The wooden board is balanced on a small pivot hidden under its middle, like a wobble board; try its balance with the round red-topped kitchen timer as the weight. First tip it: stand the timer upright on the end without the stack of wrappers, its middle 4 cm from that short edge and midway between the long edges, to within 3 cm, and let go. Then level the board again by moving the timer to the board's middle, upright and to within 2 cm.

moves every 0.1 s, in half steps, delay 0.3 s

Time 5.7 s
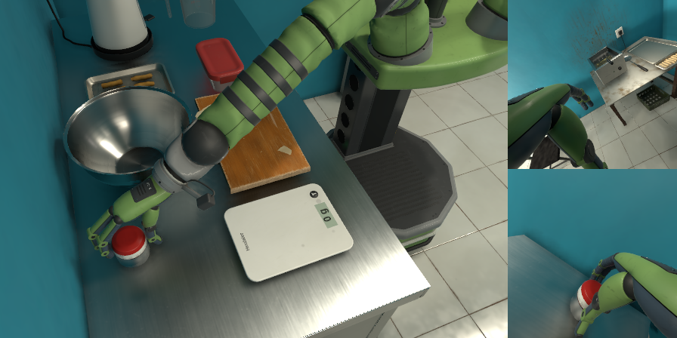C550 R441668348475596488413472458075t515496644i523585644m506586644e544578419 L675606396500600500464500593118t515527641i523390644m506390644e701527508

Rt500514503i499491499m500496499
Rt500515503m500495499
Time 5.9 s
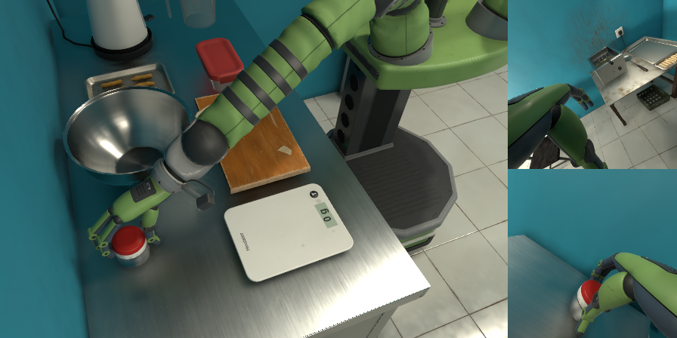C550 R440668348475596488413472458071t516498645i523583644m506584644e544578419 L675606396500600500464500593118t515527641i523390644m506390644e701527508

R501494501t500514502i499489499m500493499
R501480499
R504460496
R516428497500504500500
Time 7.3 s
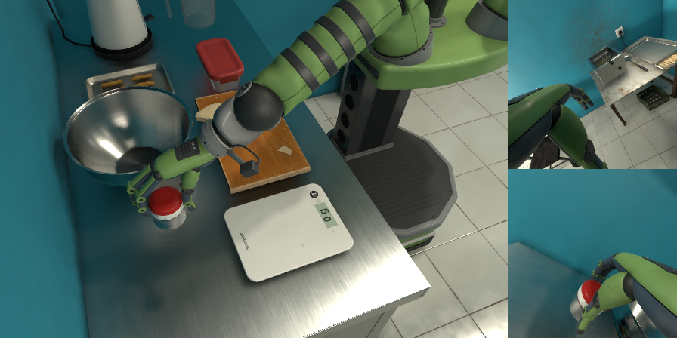C550 R461651360473596493407472477067t515501646i523583644m506584644e571563419 L675606396500600500464500593118t515527641i523390644m506390644e701527508

R614496594501540501500
R614500594501538501500
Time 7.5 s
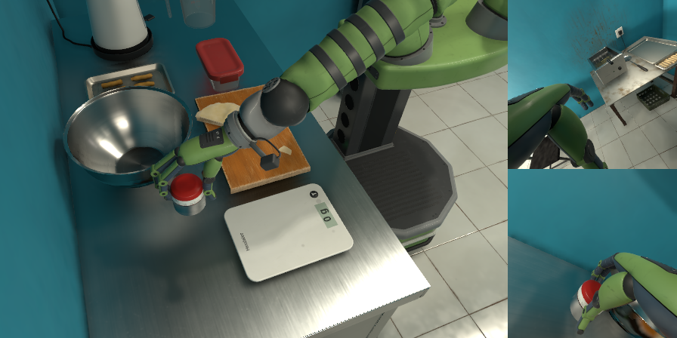C550 R470651368472596496405472489067t515501646i523583644m506584644e584563418 L675606396500600500464500593118t515527641i523390644m506390644e701527508

R612502593501534501500
R603510588503524500500
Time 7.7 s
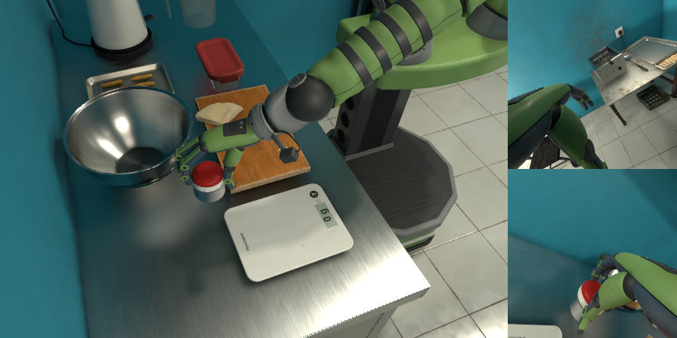C550 R479651375471596499404471500067t515501646i523583644m506584644e595562419 L675606396500600500464500593118t515527641i523390644m506390644e701527508

R586520576503516500500
R563528556
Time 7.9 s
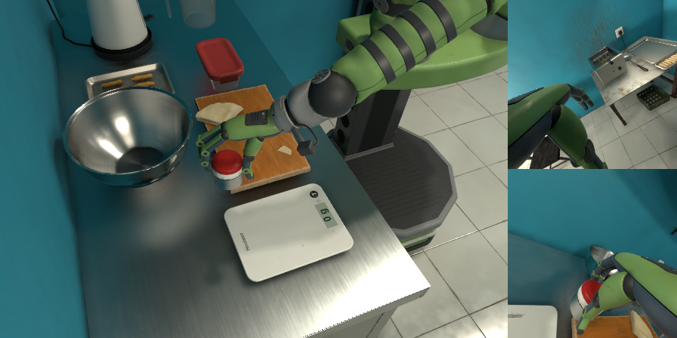C550 R488651382471596502405471510067t515501646i523583644m506584644e605563421 L675606396500600500464500593118t515527641i523390644m506390644e701527508

R539532535
R520524517
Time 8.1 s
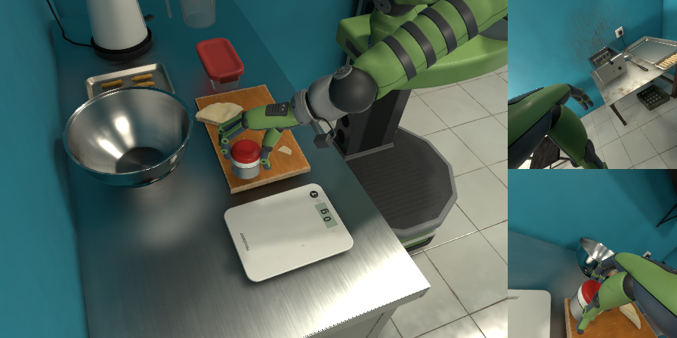C550 R496652389471596504406471518067t515501646i523583644m506584644e613563423 L675606396500600500464500593118t515527641i523390644m506390644e701527508

R508512509t502512502
hold
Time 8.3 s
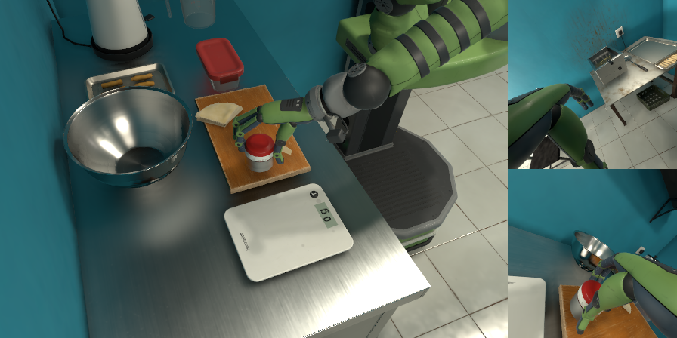C550 R502654395471596506407471520067t515501646i523583644m506584644e619564425 L675606396500600500464500593118t515527641i523390644m506390644e701527508

R501498504
hold
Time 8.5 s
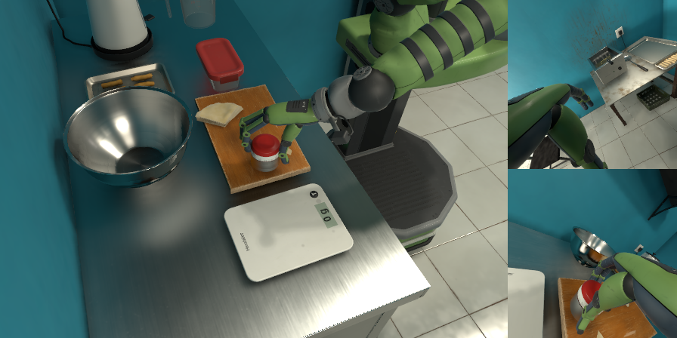C550 R504657396471596506407471520067t515501646i523583644m506584644e621565425 L675606396500600500464500593118t515527641i523390644m506390644e701527508

hold
hold
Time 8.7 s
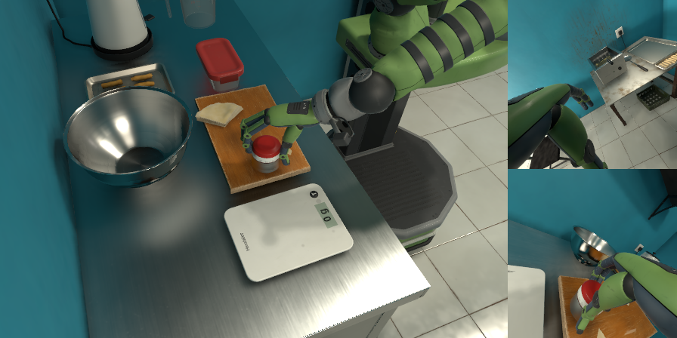C550 R505657397471596506407471520067t516501646i523583644m506584644e622566425 L675606396500600500464500593118t515527641i523390644m506390644e701527508

hold
R501500504
R503506503
R503510503501500501500t499512502m500494499
R503512500504500502500
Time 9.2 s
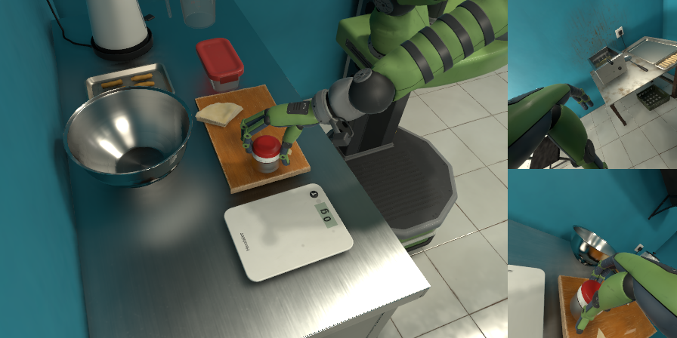C550 R505657397471596507407471520067t516501646i523583644m506584644e621566425 L675606396500600500464500593118t515527641i523390644m506390644e701527508

R503512497508500503500
R504512496512500505500
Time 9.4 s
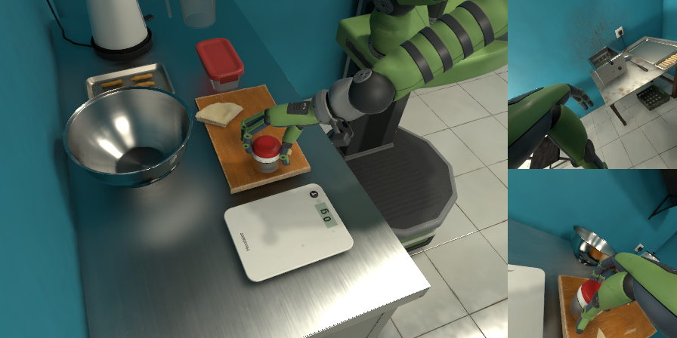C550 R505658397471596507407471520067t516501646i523583644m506584644e621566425 L675606396500600500464500593118t515527641i523390644m506390644e701527508

R503512495515500505500
R503512495515500505500
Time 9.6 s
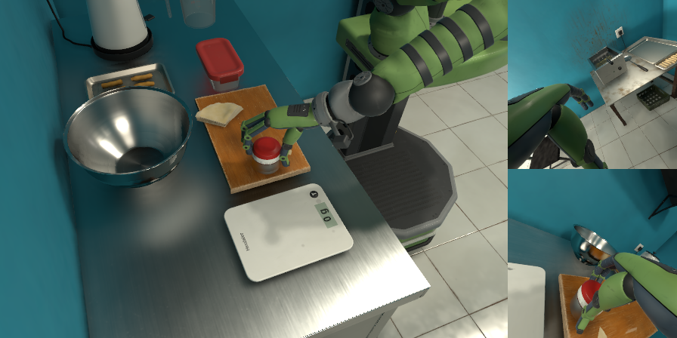C550 R505659397471595507407470520067t515502646i523583644m506584644e622567424 L675606396500600500464500593118t515527641i523390644m506390644e701527508

R502512496512500505500
R503510497508500503500e502518490
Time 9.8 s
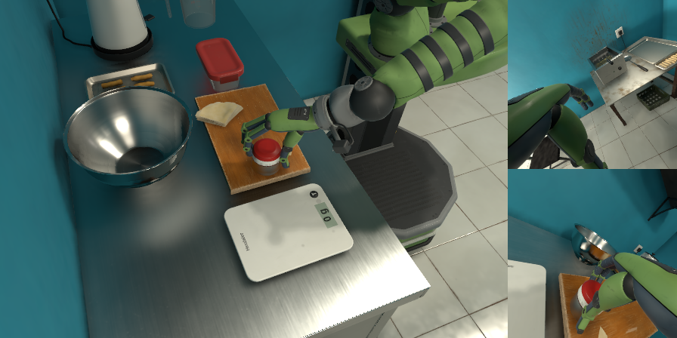C550 R505660396470595510407469519067t515502646i523583644m506584644e622569423 L675606396500600500464500593118t515527641i523390644m506390644e701527508

R503508500
R501508501
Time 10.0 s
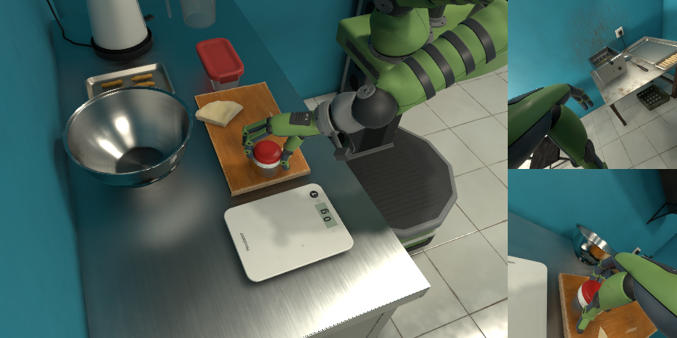C550 R505661396469594514408466518067t515502646i523583644m506584644e623572421 L675606396500600500464500593118t515527641i523390644m506390644e701527508

R500508503
R500496503
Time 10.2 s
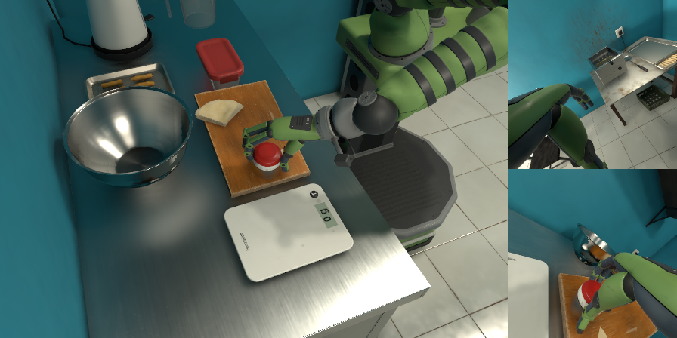C550 R505662396468593517408465517067t515502646i523583644m506584644e624574420 L675606396500600500464500593118t515527641i523390644m506390644e701527508

hold
Rt501510502
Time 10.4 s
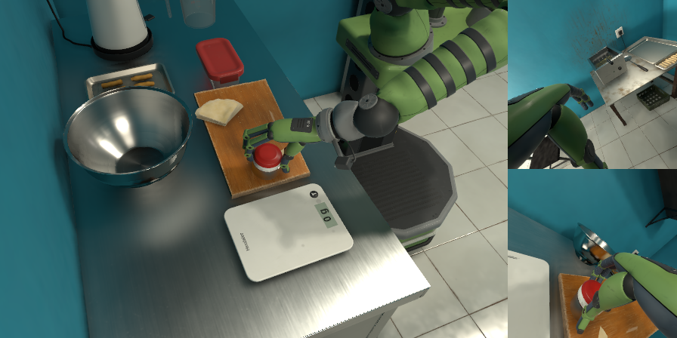C550 R505663396467593518408465517067t515502646i523583644m506584644e623575420 L675606396500600500464500593118t515527641i523390644m506390644e701527508

hold
hold
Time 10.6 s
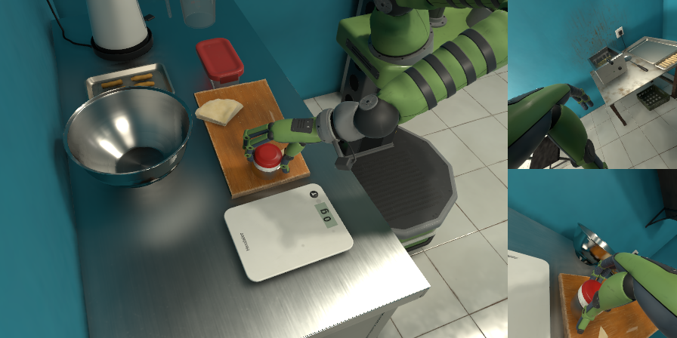C550 R505663396467593518408464517067t515502646i523583644m506584644e623575420 L675606396500600500464500593118t515527641i523390644m506390644e701527508

hold
Rt500506501i499494500m500497500
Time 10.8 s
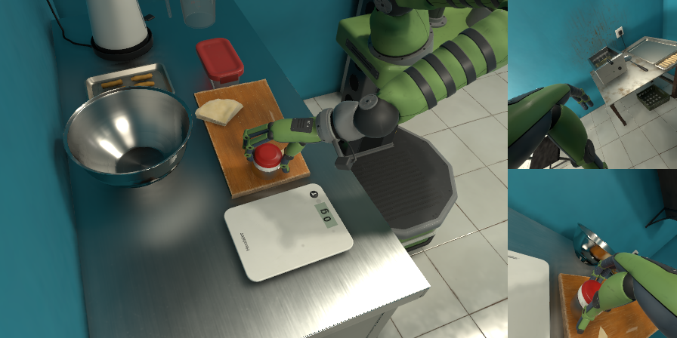C550 R505663396467593518408464517067t515502646i523583644m506584644e623575420 L675606396500600500464500593118t515527641i523390644m506390644e701527508

Rt500501500i500499500m500499500
Rt500499500i500501500m500501500
Rt500499500i500502500m500502500
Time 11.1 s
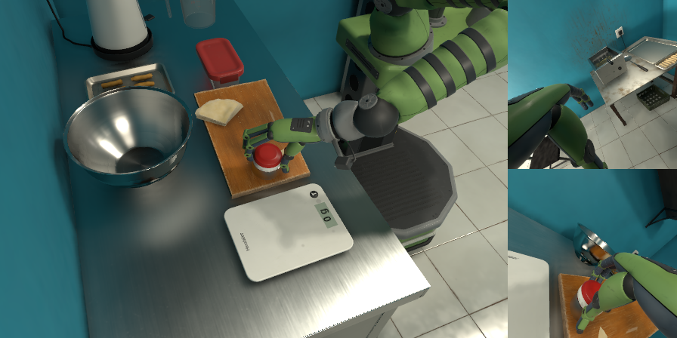C550 R505663396467593518408464517069t515500646i523583644m506584644e623574420 L675606396500600500464500593118t515527641i523390644m506390644e701527508

Rt500499500i500502500m500502500
Rt500498500i500503500m500503500
R501494501t500489498i500509500m500508500
R501484501t500486499i500509500
R503468500t500491497m500505499
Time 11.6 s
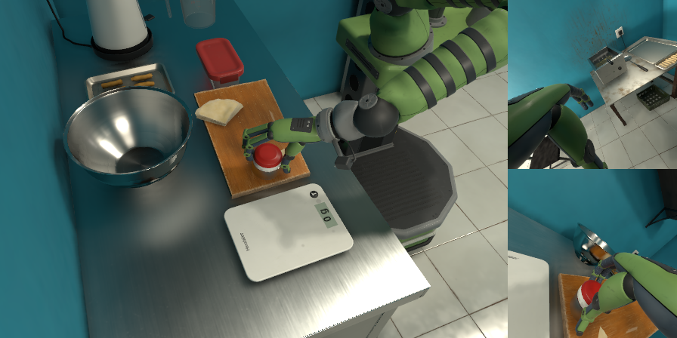C550 R505663396467593518408465517071t515499646i523585644m506586644e623574420 L675606396500600500464500593118t515527641i523390644m506390644e701527508

R507450499
R514432498t500501498
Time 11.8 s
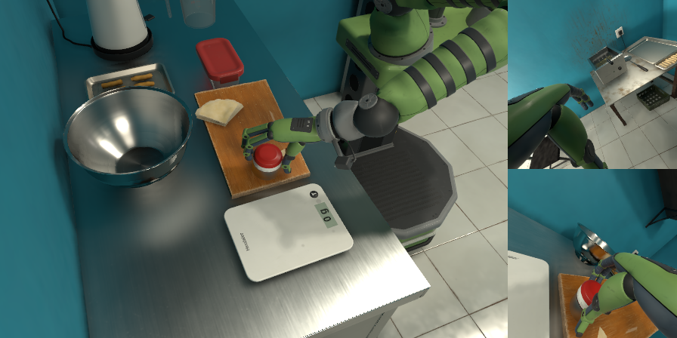C550 R505663396467593518408465517078t515496646i523588644m506589644e623574420 L675606396500600500464500593118t515527641i523390644m506390644e701527508

R524418500499500499500
R528418502500500497500t500501500
